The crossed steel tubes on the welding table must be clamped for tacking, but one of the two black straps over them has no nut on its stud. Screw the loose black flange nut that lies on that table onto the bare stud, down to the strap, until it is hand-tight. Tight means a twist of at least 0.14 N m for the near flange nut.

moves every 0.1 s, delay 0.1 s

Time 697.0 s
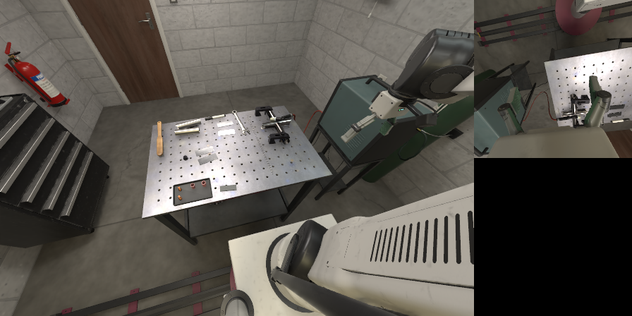C553 R614595345500600500403500476126e548486248

hold
R494501501500499500500
R485501502500498500493
R483502503
R487501502
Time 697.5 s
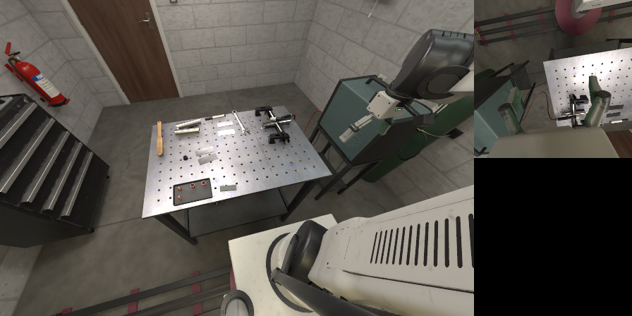C553 R611595345500600500403500475122e548486247

R494501501500499500500
hold
hold
hold
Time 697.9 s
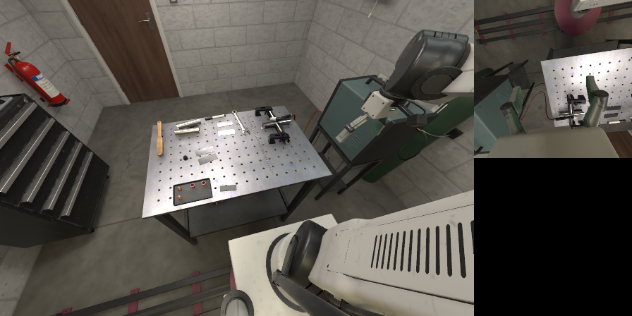C553 R609595346500600500403500474119e548486246

R499500501500500500497
R494501507500499500500
R486502514500497500492
R474504523500495500500
R463505529500494500495
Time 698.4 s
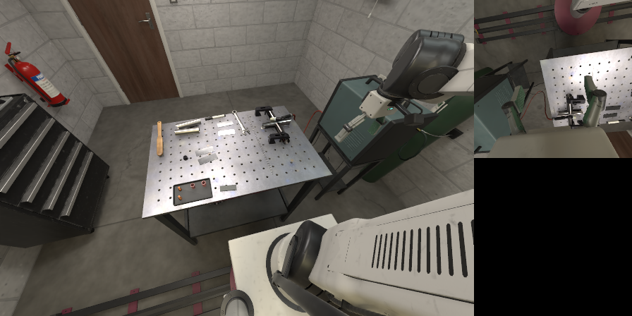C553 R607596348500600500404500473111e548486247

R451506532500492501500
R442507532500491501495
R436508530500491501500
R433509527501491501494
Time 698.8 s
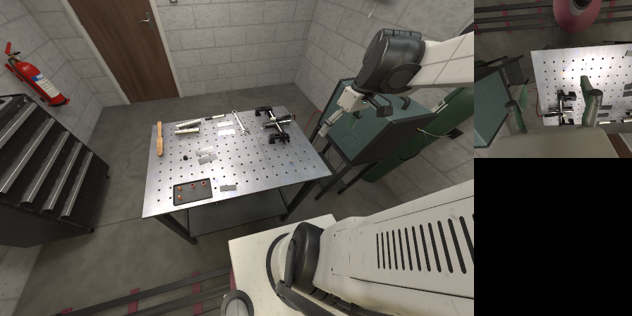C553 R594597357500600499406500465101e552486249

R431509524501490501500
R430509521501490501495
R429509519500490501500
R428510517500490501494
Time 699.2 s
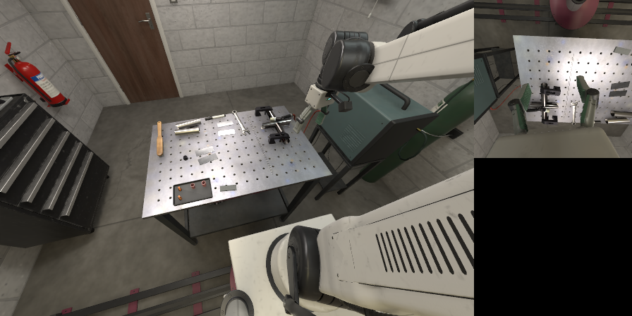C553 R572600365501600500410501456090e554486253

R428510515500490501500
R428511513500490501494
R428511511500490501500
R427511510500490501495
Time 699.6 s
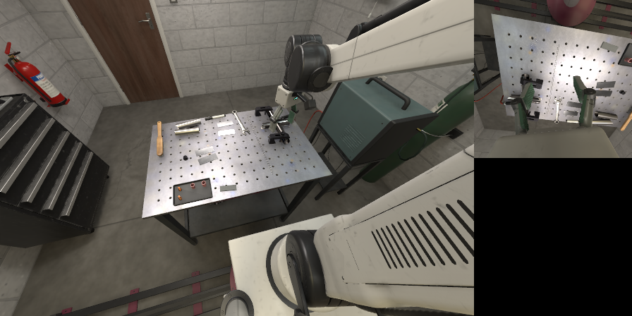C553 R549604370501600500416501446078e554486259

R427512509500490501500
R427512509500490502495
R427513508500490502500
R428514507500490502494
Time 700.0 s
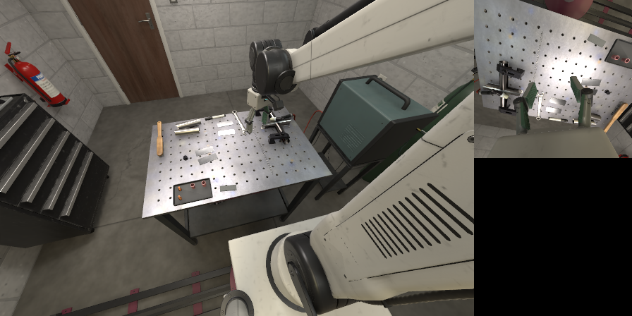C553 R525607373501600500422501437067e552486267

R427514505500490501500
R427515505500490501495
R428516504500490501500
R428518503500491501494
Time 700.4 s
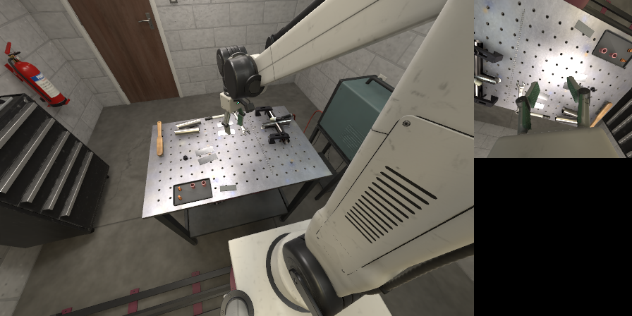C553 R502612375501600500430500429056e545488277

R429519502500491501500
R429521502500490501495
R430523501500490501500
R431526501500490501500
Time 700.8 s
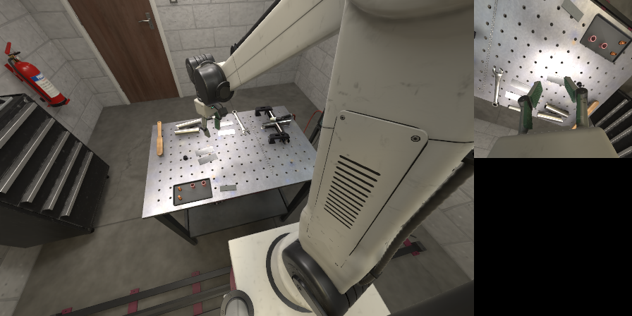C553 R479618376501600500438500422045e535492287

R432530500500490501500
R435534499500490501500
R440541499500490501500
R447547498500491501500
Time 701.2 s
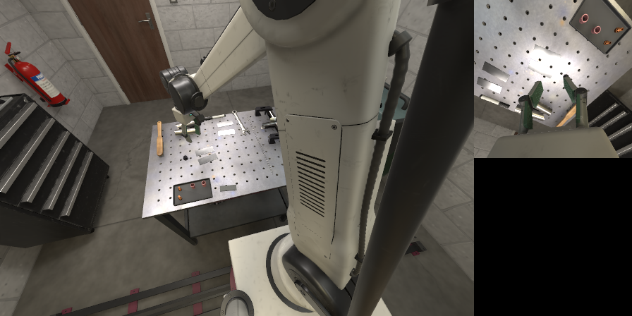C553 R457627376501600500447500415046e522498296

R460551499500491501500
R473552499500492501500
R486546499500493501500
R493538500500495500500
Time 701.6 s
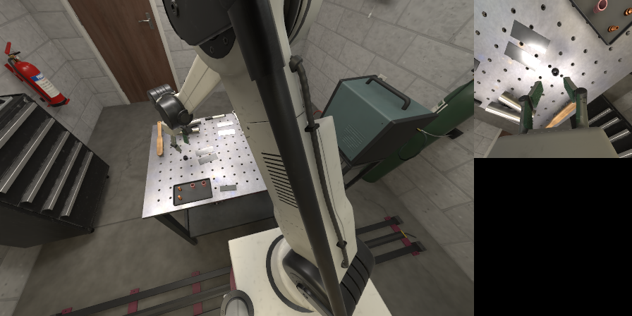C553 R442643375500600500456500410046e509507304

R498527500500496500500
R499517500
R500509500
hold
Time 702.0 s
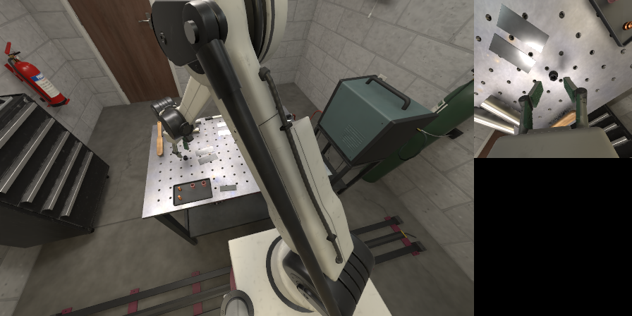C553 R441653375500600500461500408046e504513309

hold
hold
hold
R500502500500500500497
R500506500500500500493
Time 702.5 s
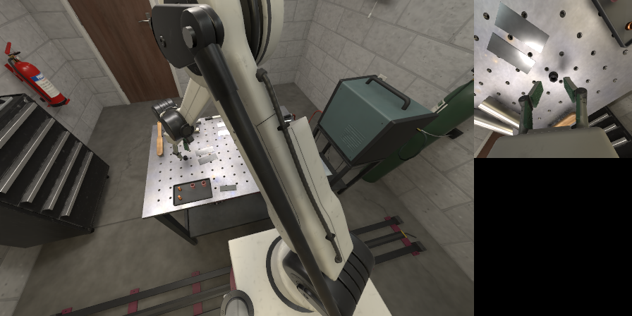C553 R441654376500600500461500408046e504513309

R500510499
R500514499500501500489
R500516499
R500516500500501500487
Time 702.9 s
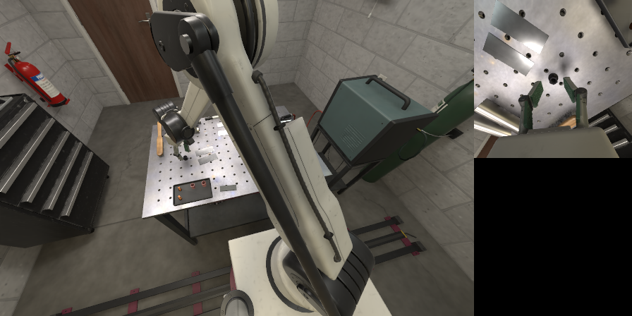C553 R441657375500600500461500408045e503514310

R499514500500501500500
R500511500
R500508500
R500505500
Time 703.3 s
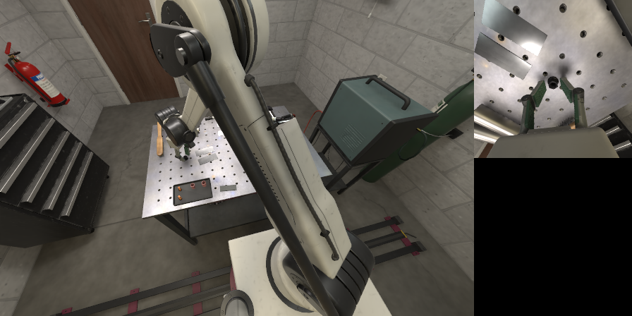C553 R441662375500600500460500408033e501517312

hold
R500501500
R500500500500500500468
hold
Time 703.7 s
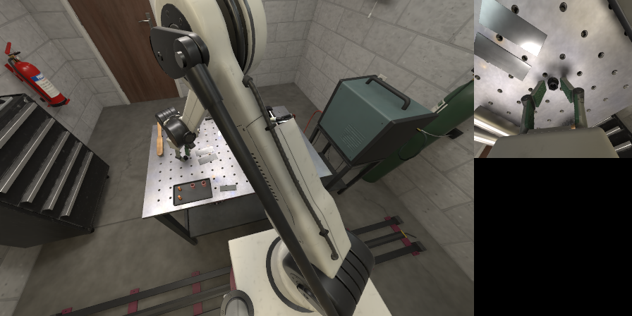C553 R440663375500600500460500409033e500518313

R500500500
hold
hold
hold
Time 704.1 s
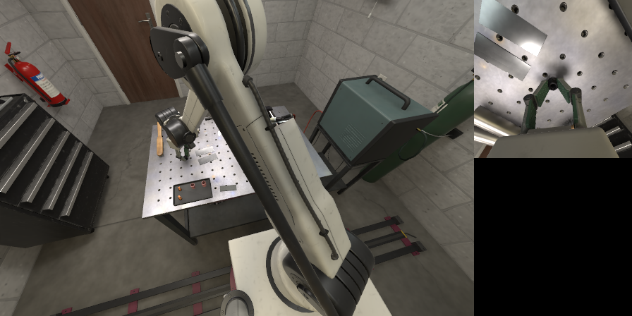C553 R440663375500600500460500409019e500518313

hold
hold
R500491500500499500500
R501481501500498500500
R504466503500493500500
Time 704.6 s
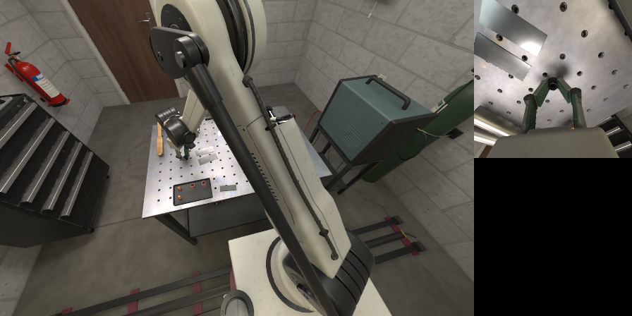C553 R440663375500600500460500408019e500517313

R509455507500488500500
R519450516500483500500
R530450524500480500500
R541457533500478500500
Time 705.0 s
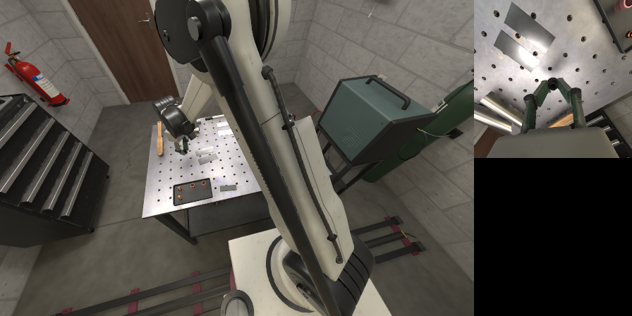C553 R443650377500600500470500405019e506511308

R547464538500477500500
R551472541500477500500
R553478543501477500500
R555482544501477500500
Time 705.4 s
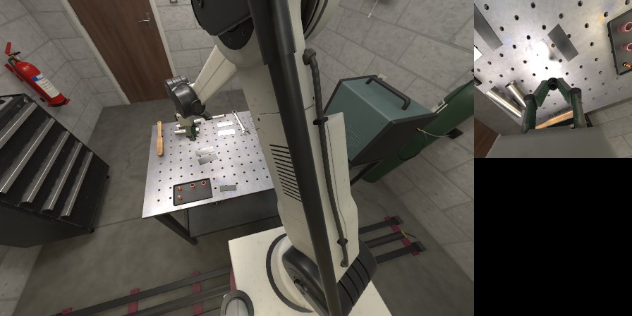C553 R457637389500600499495499400019e517506308

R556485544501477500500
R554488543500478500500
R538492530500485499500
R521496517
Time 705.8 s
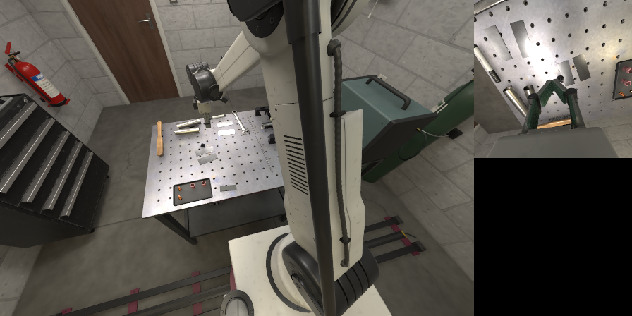C553 R474632403499600499520499402000e525504311

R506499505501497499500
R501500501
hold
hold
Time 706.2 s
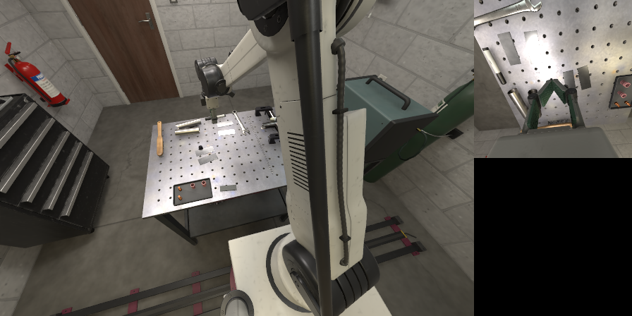C553 R480631407500600500527500404000e527505312

R493503497498502499525
R484506494496504498534
R472512489493507497500
R463517485491510496534
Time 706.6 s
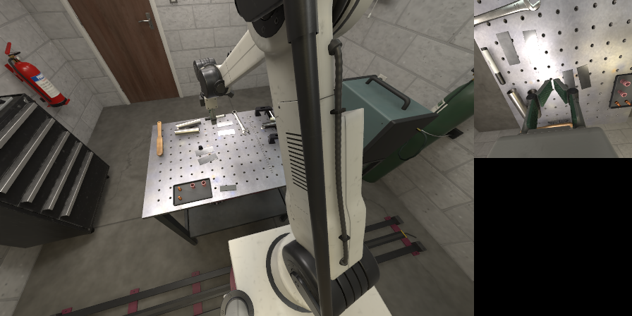C553 R478631407501600498526498403011e525506313

R456524481489513495500
R454530479488514494500
R460536479489513494500
R470539481490511495500
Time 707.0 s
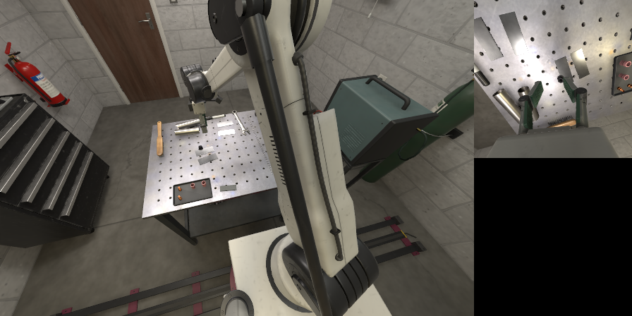C553 R465638401505599487513487402045e517512319

R483536485
R492531489
R497522493
R499515496
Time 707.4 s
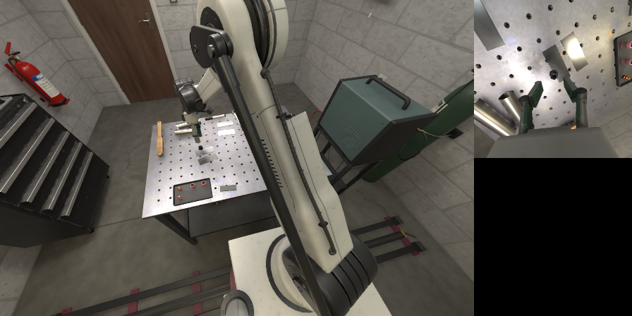C553 R458650396508597478503478403045e509521324

R500508498
hold
hold
hold
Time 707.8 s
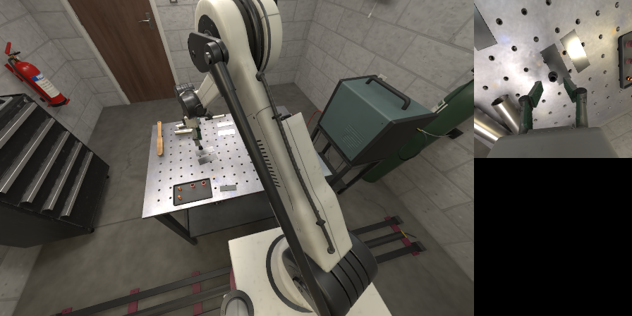C553 R457654394508597478503478403045e508522325

R500503500500500500497
R501506499500500500492
R501510498
R501513497500499500495
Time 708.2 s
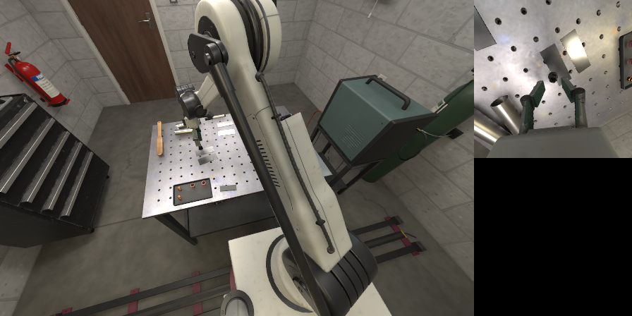C553 R457655394508597478503478403037e508523325

R501515496
R501515496500498500500
R501514496
R501511497
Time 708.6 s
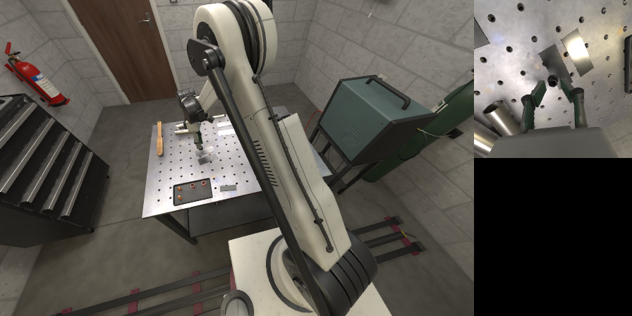C553 R458660393508597478504478403032e507524327

R500508499
R500505499
hold
hold
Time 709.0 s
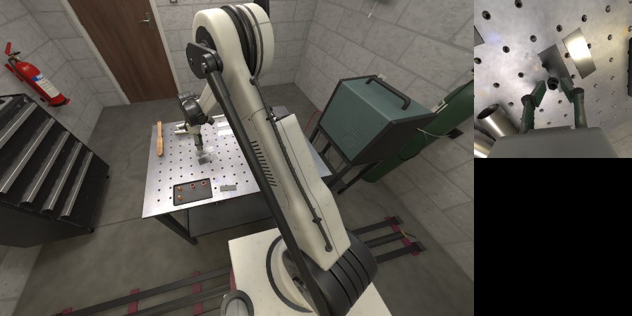C553 R458662393508597478505478403032e506526327

hold
R500500500500500500468
hold
hold
hold
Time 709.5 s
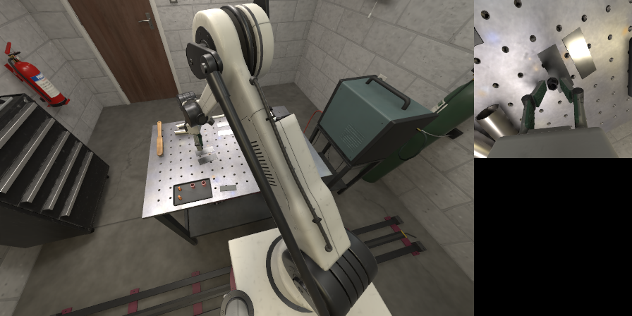C553 R458662392508597478505478403026e506526328

hold
hold
hold
hold
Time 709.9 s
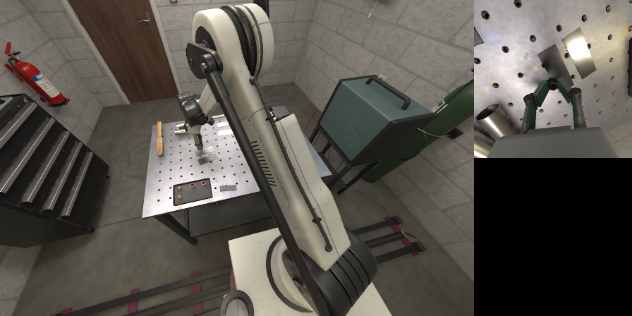C553 R458662392508597478505478403019e506526328

R501491500501499500500
R501481501501498500500
R504465503502494501500
R508455506502489501500
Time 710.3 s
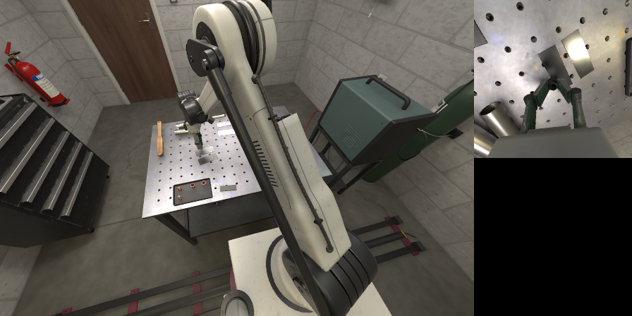C553 R458659392508597479506478403019e507524326

R518449514502485501500
R529449522503482501500
R540455531503481502500
R547462536503481502500
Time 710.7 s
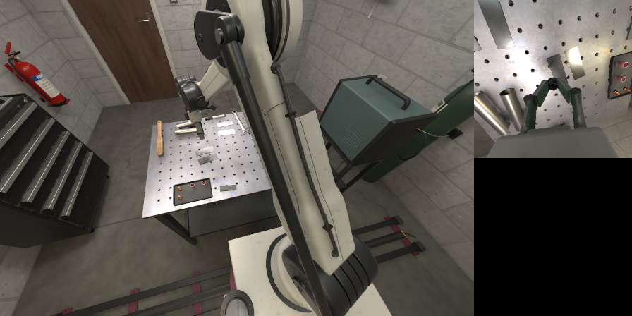C553 R464643398510598483522481404019e512516321

R552470540503481502500
R554476542503481502500
R556481543503480502500
R556485543503480502500
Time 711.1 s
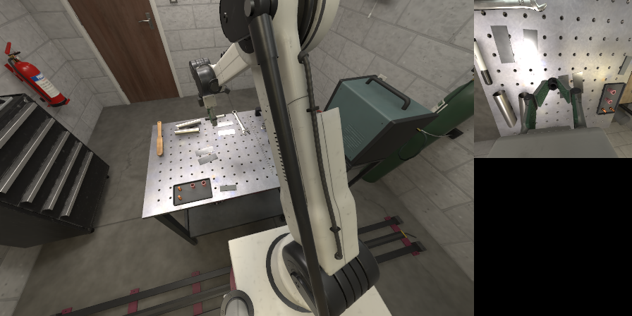C553 R480633410510599488543485411019e521512320

R557488544503480502500
R557490544503481502500
R557492544502481502500
R557493544502480502500
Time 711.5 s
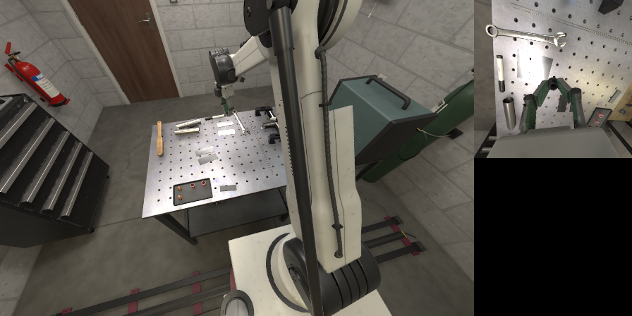C553 R499629425510599493562488422019e529511323

R557495544502480502500
R558496545502480503500
R558498545502481503500
R558498544502481503500
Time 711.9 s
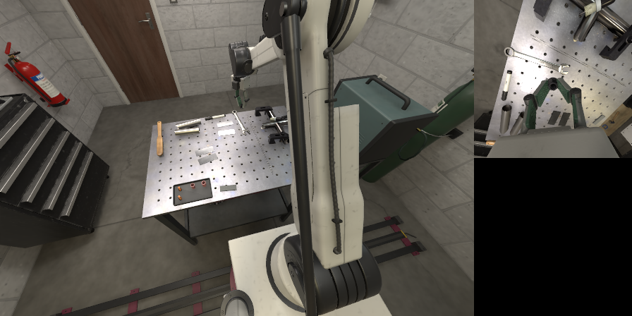C553 R517627439508600496578491438019e537514329

R558500544502481503500
R558502544502480503500
R558505544501480503500
R556508543501481503500
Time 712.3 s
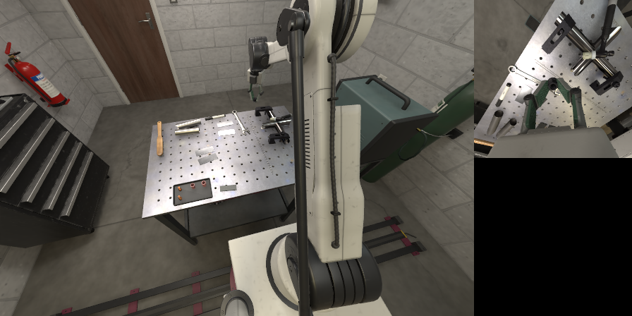C553 R536627454505600499590495456019e544520336

R551513539501482503500
R543518533501484503500
R530524523501487502500
R517526513501490501500
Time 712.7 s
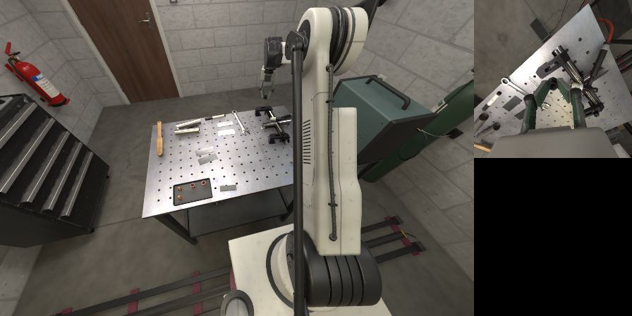C553 R552632466501600500597499475019e552529345

R507522506500493501500
R502515502500495500500
R501509501
hold
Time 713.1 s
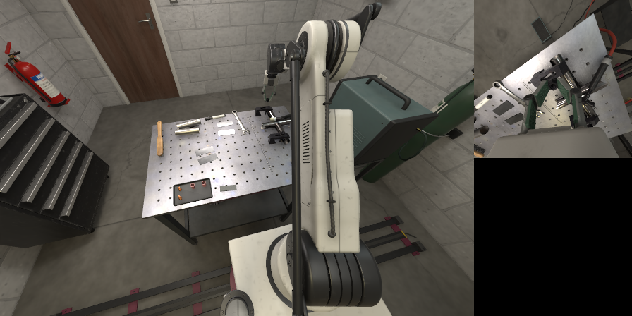C553 R555639468500600500599500483019e554535349

hold
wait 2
R500503499
R500507499
R500513500
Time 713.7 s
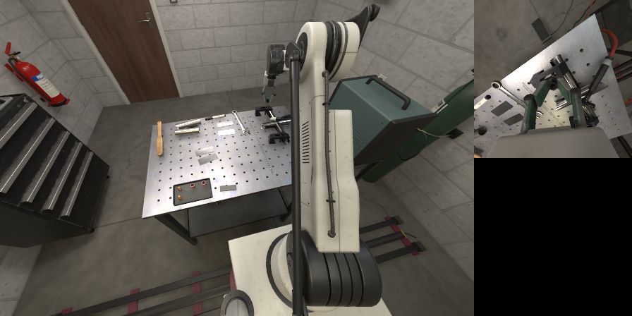C553 R555639468500600500599500483019e554535349

R500516500
R500517500
R500516500
R500513500
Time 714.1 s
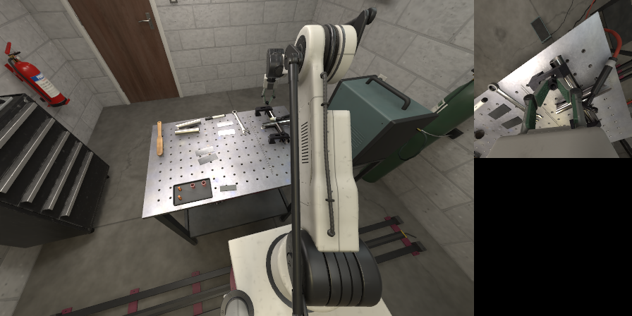C553 R555644468500600500599500483019e554537350

R500510500
R500506500
R500504500500504500500
R500502500500522500500
